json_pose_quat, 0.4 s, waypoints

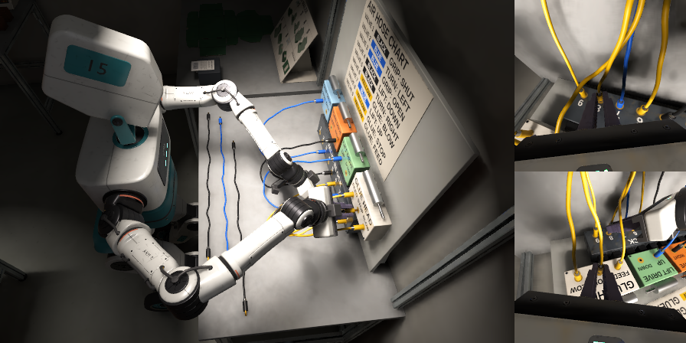R 682 -230 198, 70 31 -65, -1 91 42, 13. L 684 -142 69, 70 -29 -65, -1 91 -42, 13. Base. Camera 374 -655 1037, 6 58 -82, 100 -10 0
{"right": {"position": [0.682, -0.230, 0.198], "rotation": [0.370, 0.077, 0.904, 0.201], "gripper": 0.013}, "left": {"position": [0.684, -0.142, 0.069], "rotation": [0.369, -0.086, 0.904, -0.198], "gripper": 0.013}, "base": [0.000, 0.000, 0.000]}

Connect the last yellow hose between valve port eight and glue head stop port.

{"right": {"position": [0.701, -0.231, 0.201], "rotation": [0.372, 0.082, 0.903, 0.199], "gripper": 0.000}, "left": {"position": [0.702, -0.141, 0.071], "rotation": [0.376, -0.092, 0.901, -0.197], "gripper": 0.000}}
